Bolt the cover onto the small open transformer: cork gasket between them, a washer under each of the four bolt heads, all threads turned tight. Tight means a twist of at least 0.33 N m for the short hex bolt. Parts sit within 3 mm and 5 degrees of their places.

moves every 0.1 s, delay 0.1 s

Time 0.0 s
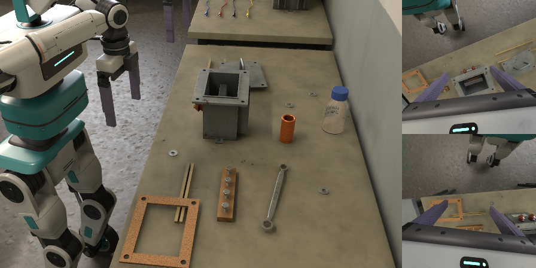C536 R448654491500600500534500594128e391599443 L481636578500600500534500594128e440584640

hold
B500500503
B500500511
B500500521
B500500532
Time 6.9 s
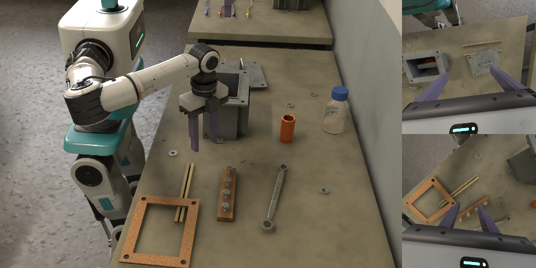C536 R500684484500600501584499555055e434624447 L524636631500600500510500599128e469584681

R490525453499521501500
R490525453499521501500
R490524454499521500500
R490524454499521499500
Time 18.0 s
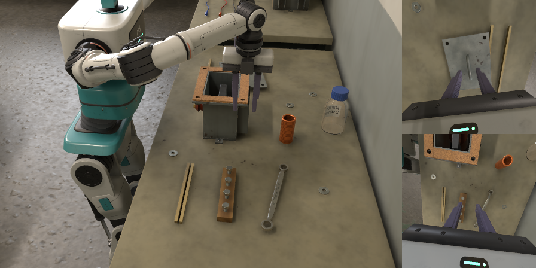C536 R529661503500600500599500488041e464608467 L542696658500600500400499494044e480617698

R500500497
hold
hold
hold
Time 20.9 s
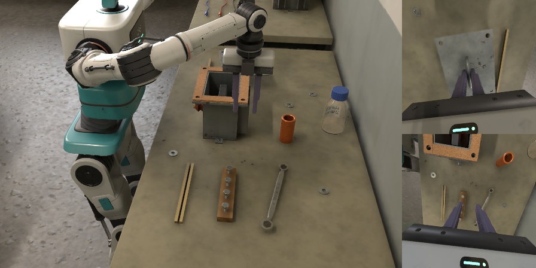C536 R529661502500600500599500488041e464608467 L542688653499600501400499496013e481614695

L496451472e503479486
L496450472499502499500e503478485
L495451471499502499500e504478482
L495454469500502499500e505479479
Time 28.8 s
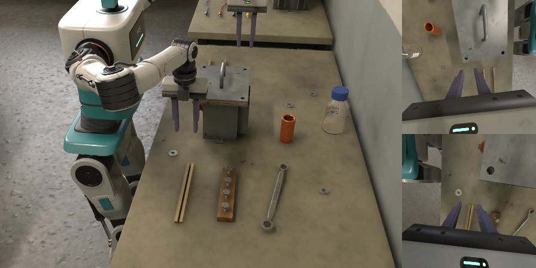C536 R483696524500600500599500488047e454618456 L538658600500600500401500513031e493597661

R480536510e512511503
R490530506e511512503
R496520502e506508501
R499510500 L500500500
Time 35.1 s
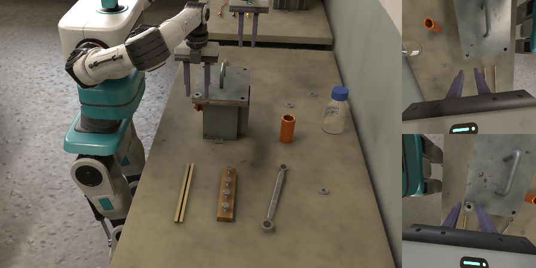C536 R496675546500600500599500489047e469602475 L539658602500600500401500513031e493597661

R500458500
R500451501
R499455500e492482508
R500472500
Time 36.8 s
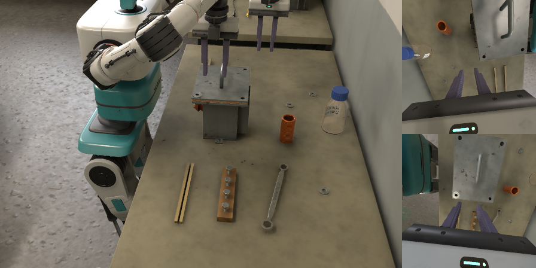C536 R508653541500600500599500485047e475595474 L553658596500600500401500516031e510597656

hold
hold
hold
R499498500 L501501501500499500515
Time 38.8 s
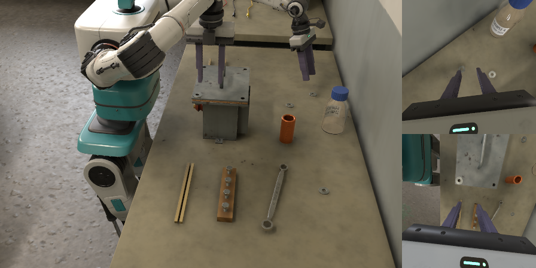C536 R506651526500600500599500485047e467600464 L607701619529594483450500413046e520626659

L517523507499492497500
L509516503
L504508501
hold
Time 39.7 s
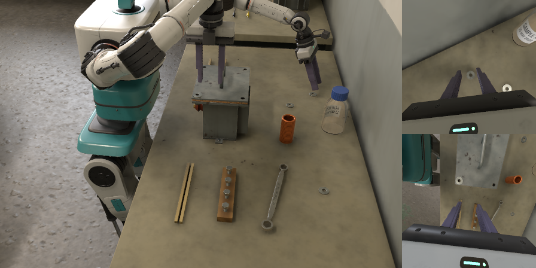C536 R506651526500600500599500485047e467600464 L613711621534593485459500409046e521632656

L499516498
L499519498
L499516499
L499511500
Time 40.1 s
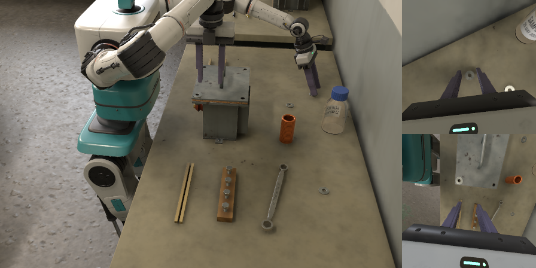C536 R506651526500600500599500485047e467600464 L613718621534593485459500409046e521636655

L499507501
hold
L501501500
hold
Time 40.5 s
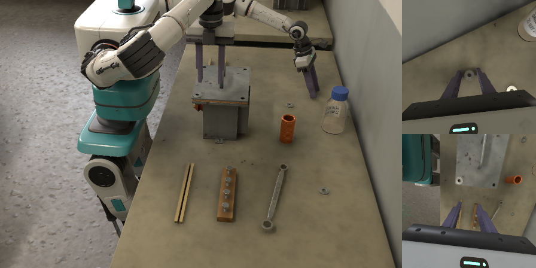C536 R505651526500600500599500485047e467600464 L613719621534593485459500409046e521637655

hold
L500501500500500500460
L500501500500500500460
L500501500500500500460
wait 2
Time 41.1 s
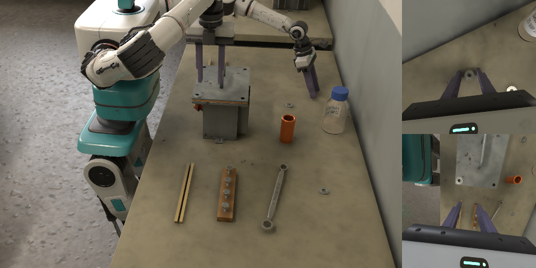C536 R506651526500600500599500485047e467600464 L613719621534593485459500409029e521637655

L501501500500500500471
hold
hold
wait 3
L499488499
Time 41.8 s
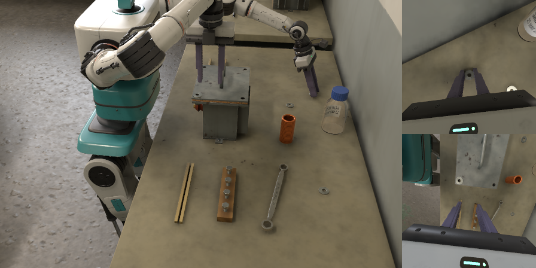C536 R505651526500600500599500485047e467600464 L613719621534593485459500409028e521637655

L495474497
L485463494
L473461489
L466464486e486461521
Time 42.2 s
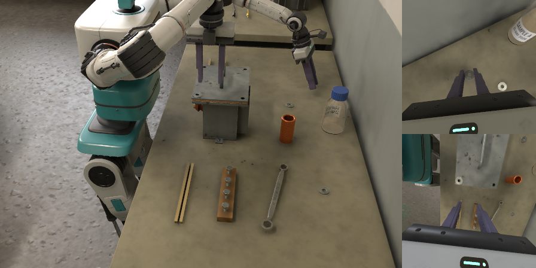C536 R506651526500600500599500485047e467600464 L605703617535593485459501409028e518625662

L461469484e485467520
L460471483e485476519
Re498497501 L460470482
L460470482
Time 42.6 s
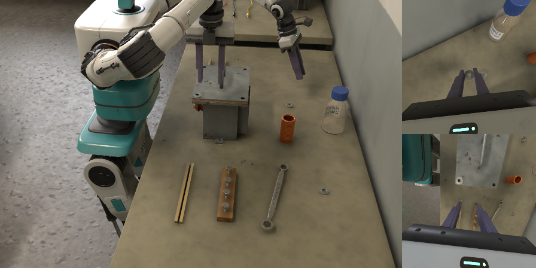C536 R506651526500600500599500485047e466599464 L590692611535593485459501409028e512612670

L460470482
L460471483
L460470483
L459470482
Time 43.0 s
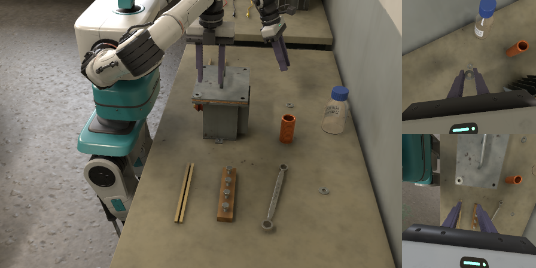C536 R506651526500600500599500485047e466599464 L572679603535593485459501409028e505602673

L459472482
L457478481
L456484480e487481496
L457492481e489482494
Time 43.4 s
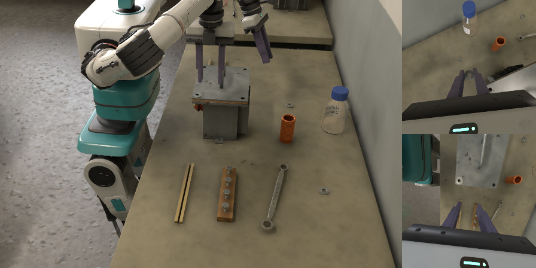C536 R506651526500600500599500485047e466599464 L553669595535593485460500409028e500593673

R500500500 L461499483
L471503487
L482505492
L491504496
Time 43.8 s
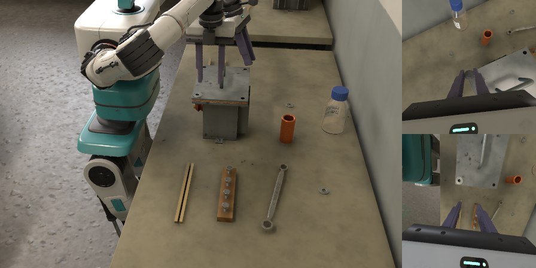C536 R506651526500600500599500485047e466599464 L540669590534593485459500409028e498589670

hold
hold
hold
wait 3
L500506500
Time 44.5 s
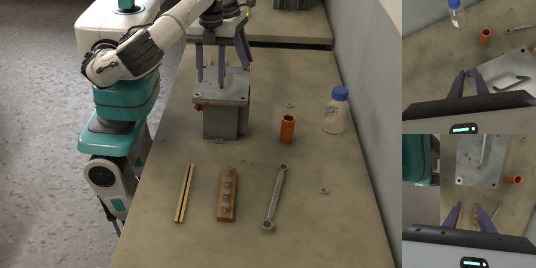C536 R506651526500600500599500485047e466599464 L540669589534593485459500409028e498589670

L499512500
L499511500
L500506500
hold
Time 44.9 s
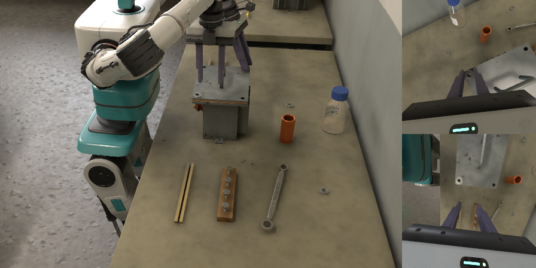C536 R506651526500600500599500485047e466599464 L539673589534593485459500409028e499590670

hold
hold
L500500500500501500519
hold
hold
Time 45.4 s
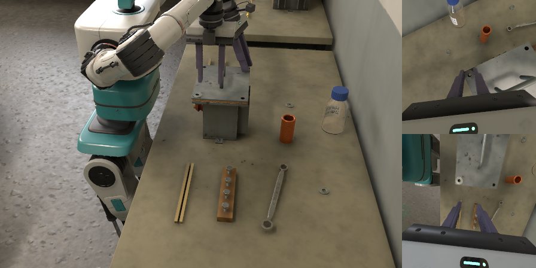C536 R506651526500600500599500485047e466599464 L540674589534593485459500409032e499591670

hold
hold
hold
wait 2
L502486501
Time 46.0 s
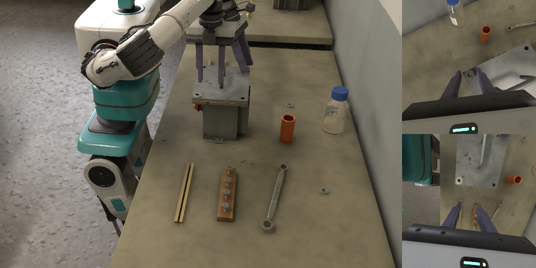C536 R506651526500600500599500485047e466599464 L540674589534593485459500409047e499591670

L506474502
L520476505501503504500
L536488509504506508500
L545506512505507510500e520516486
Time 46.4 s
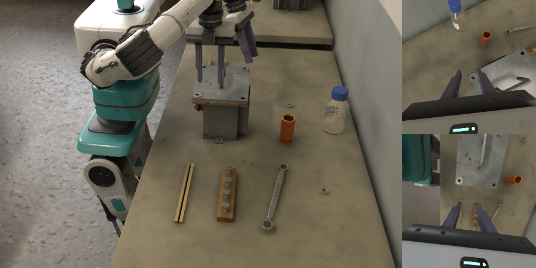C536 R506651527500600500599500485047e466599464 L551665592526596486454500411047e500592670

L545520512506508510500
L539531511506508508500
L534539510505506507500
L532544509504505506500
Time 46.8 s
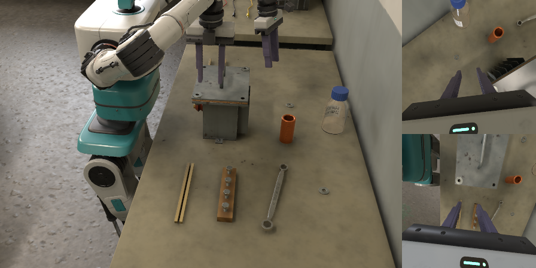C536 R506651526500600500599500485047e466599464 L565677596512599491445499416047e511603661

L530546508504505505500
L529546508505506505500
L529545508505505505500
L525544507504504503500
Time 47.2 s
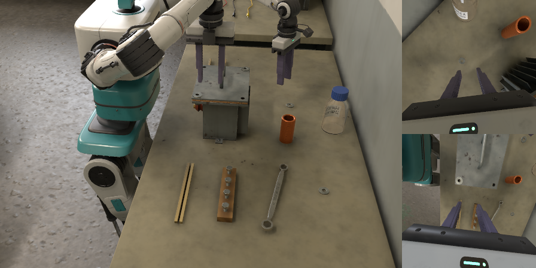C536 R506651526500600500599500485047e466599464 L578697600502600497439499421047e520618649

L520541506503503502500
L514531503
L508520501
L504509501
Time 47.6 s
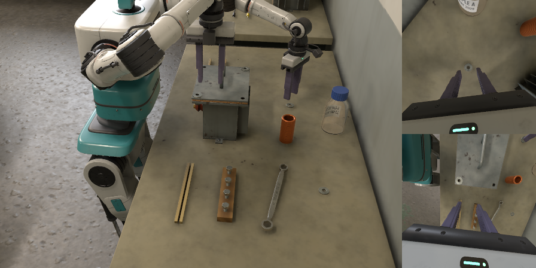C536 R506651526500600500599500485047e466599464 L584711602499600500437499423047e522629642

hold
L500500500
hold
hold
hold
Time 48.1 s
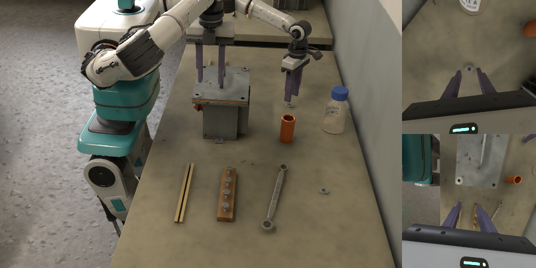C536 R506651526500600500599500485047e466599464 L584712602500600500437500422047e522629642

L500508499
L500516499
L500519499
L500516499
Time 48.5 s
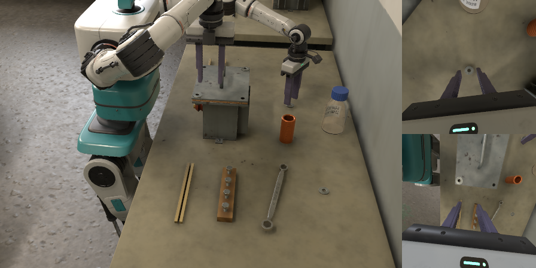C536 R506651526500600500599500485047e466599464 L584718601500600500437500422047e523632641

L500511499
L500506500
L500502500
L500501500
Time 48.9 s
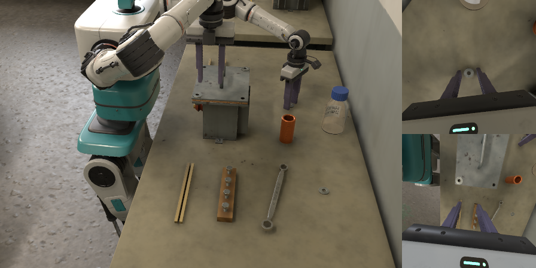C536 R506651526500600500599500485047e466599464 L584720601500600500437500422047e523634640

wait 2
L500501500500500500460
L500501500500500500460
L500501500500500500460
L500501501500500500462
hold
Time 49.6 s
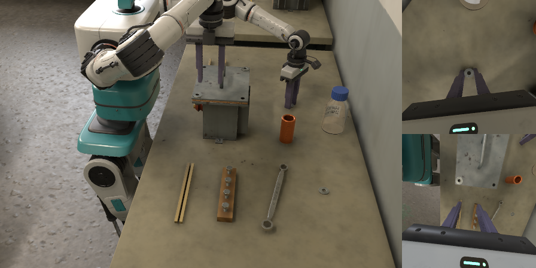C536 R506651526500600500599500485047e466599464 L584720601500600500437500423028e523634641

hold
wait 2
L499487500
L496473500e498478505
L489460499e496468512
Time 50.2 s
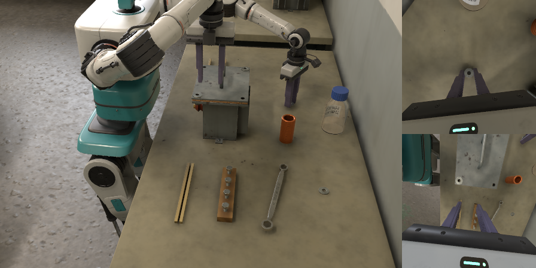C536 R506651526500600500599500485047e466599464 L583713601501600500437500422028e522630642

L481455498
L476453498
L472455498
L469456497
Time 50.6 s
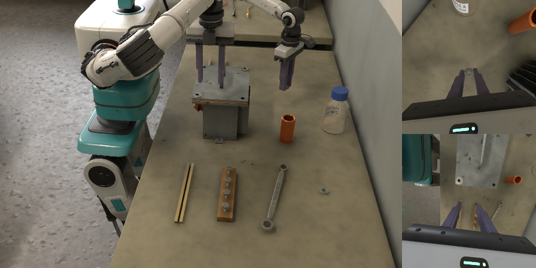C536 R506651526500600500599500485047e466599464 L574695601501600500437501422028e519615651

L469456497
L469457498
L468458498
L464463496
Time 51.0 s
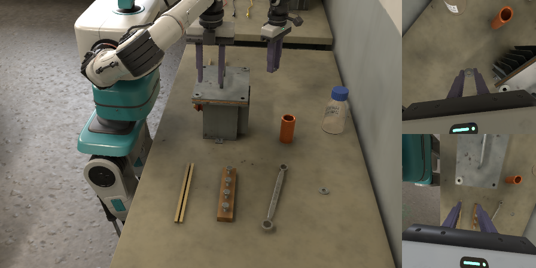C536 R506651526500600500599500485047e466599464 L560676599501600500437501422028e512603658

L458471496e483478513
L453483496e483481515
L449493496e485486515
L447498496e486489514
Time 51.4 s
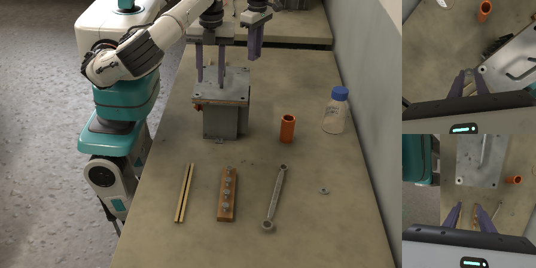C536 R506651526500600500599500485047e466599464 L540668598501600500437501422028e505595664

L447500496e487489511
L447501495e487489508
L448502495e488490506
L452504496e490491503
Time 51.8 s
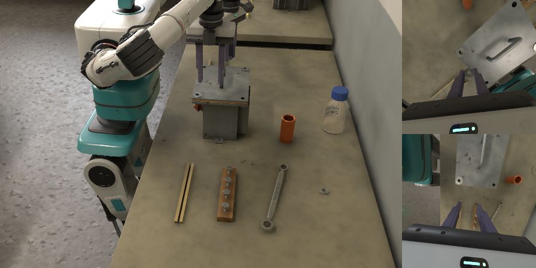C536 R506651526500600500599500485047e466599464 L517668596501600500437501422028e499590668

L457505496
L468507497
L480507498
L491504499
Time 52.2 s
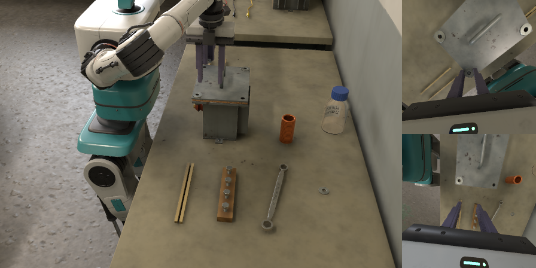C536 R506651526500600500599500485047e466599464 L502671595501600500437500422028e497587668

hold
hold
L500500500
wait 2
L500506499
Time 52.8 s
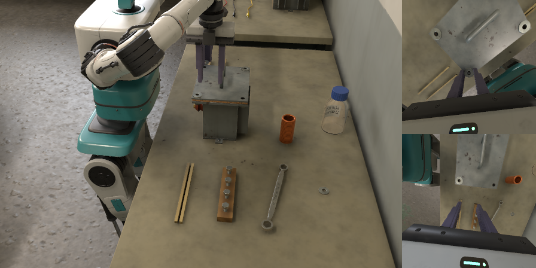C536 R506651526500600500599500485047e466599464 L502671595500600500437500422028e497587668

L499512499
L499511500
L500505500
hold
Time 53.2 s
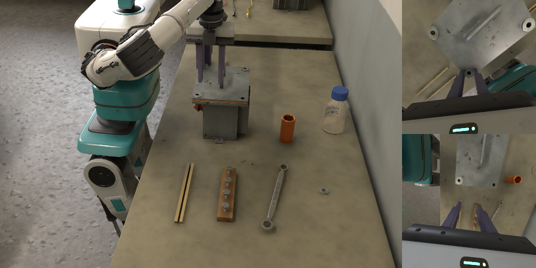C536 R506651526500600500599500485047e466599464 L502675595500600500437500422028e498588667

hold
L500500500
hold
L500500500500500500519
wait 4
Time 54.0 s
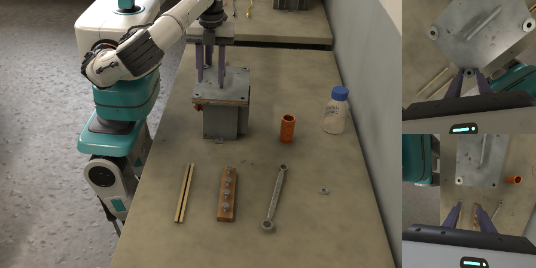C536 R506651526500600500599500485047e466599464 L502675595500600500437500422047e498588667

hold
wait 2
R510507494499498500500 L500489501
R522514488498496500500 L501478504
R532521483497490501500 L503474511
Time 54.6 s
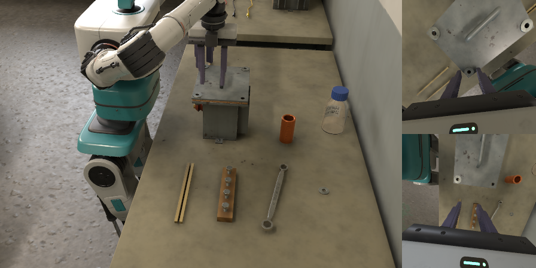C536 R512655523500600498599500490047e468601464 L502669596500600500437500422047e496587669

R538524480496484500500 L504475518e487499519
R541526478495482499500 L503481517e488500517
R541526478494481499500 L502489512e492501512
R541526477494481499500 L501495507e497501506
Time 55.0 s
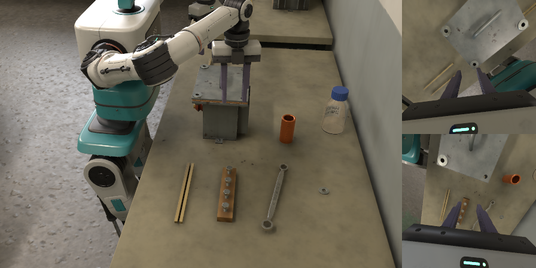C536 R527665515500600492599501514047e475607466 L503662602500600500437500422047e492588676

R542526477495481498500 Le500500502
R543526478495482497500
R542526478495482497500
R543526478495481497500e512512507
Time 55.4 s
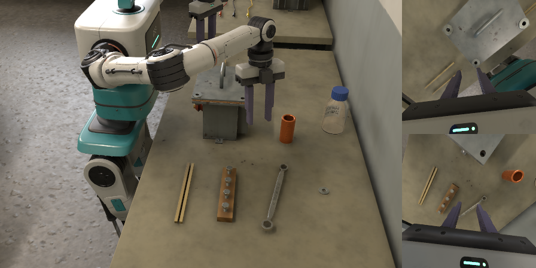C536 R545677505505599486592501540047e482613469 L503661602500600500437500422047e492588677

R543526479495481496500e512511508
R543526479495481495500
R544526479495481495500
R544525478496481496500
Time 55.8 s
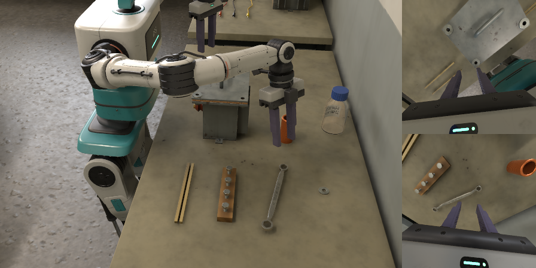C536 R566690494516597482574501567047e488619473 L503661602500600500437500422047e492588677

R544525479496481495500
R544525480496481494500
R543525481497482495500
R538526483498486495500
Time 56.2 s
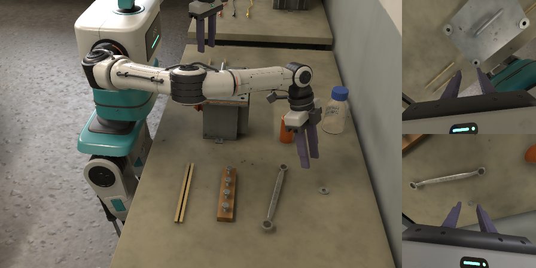C536 R584701486526595483554500584047e494628478 L503661602500600500437500422047e492588676

R531527486498490496500
R521523491499494497500
R513516496
R506508498 L500500500
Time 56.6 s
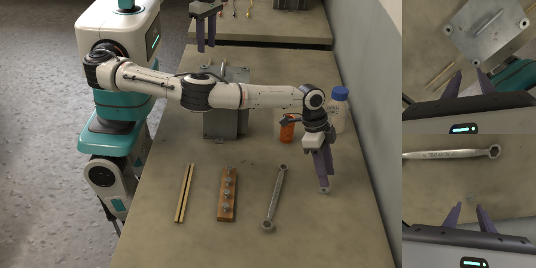C536 R592710482530594484548500588047e498636484 L503661602500600500437500422047e492588676

hold
hold
hold
R500508500
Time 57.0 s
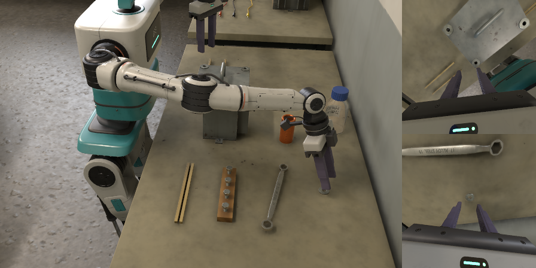C536 R592711482530594484548500588047e498637484 L503661602500600500437500422047e492588676

R500516500
R500519500
R500515500
R500511500
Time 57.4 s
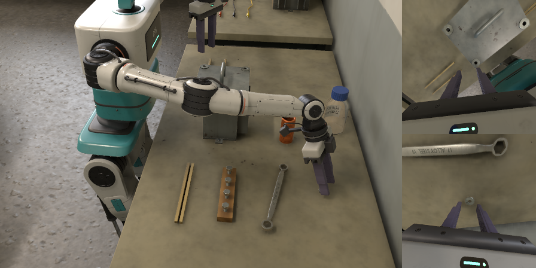C536 R592718482530594484548500588047e498640485 L503661602500600500437500422047e492588676

R500506500
R500503500
hold
hold
R500501500500500500460
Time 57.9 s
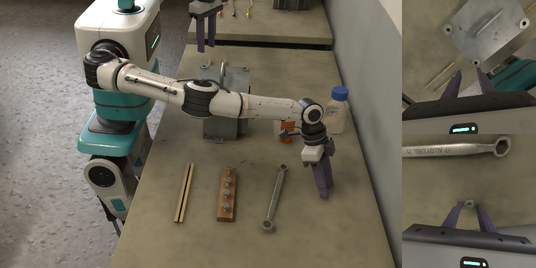C536 R592719482530594484548500588047e498641485 L503661602500600500437500422047e492588676

R500501500500500500460
R500501500500500500460
hold
R500501500500500500460
R500501501500500500490
R500501501500500500490
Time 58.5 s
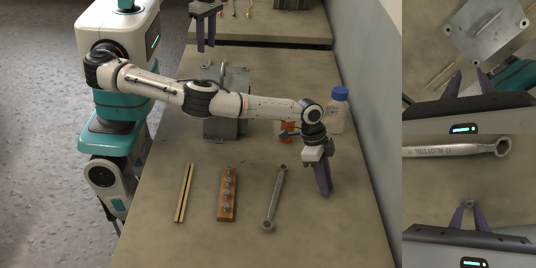C536 R592719482530594483548500588028e498641485 L503661602500600500437500422047e492588676

R500501500500500500490
hold
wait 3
R499487501 L502500512
R496473505 L504500525
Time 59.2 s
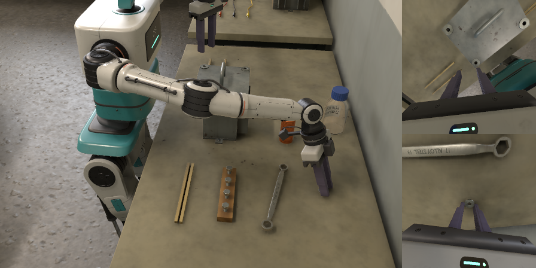C536 R592718482530594484548500588028e498640484 L504661604500600500437500422047e491589678

R488462513 L504500535
R479461521 L504500537e484517532
R473465526e485471482 L504500529
R469469530 L503500519
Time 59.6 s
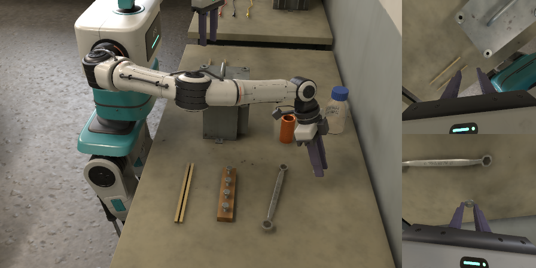C536 R584701490531594483548500588028e493629476 L506661619500600499437500422047e485596691

R468471532 L501500510
R468471532
R468471532 L500500500
R469471532
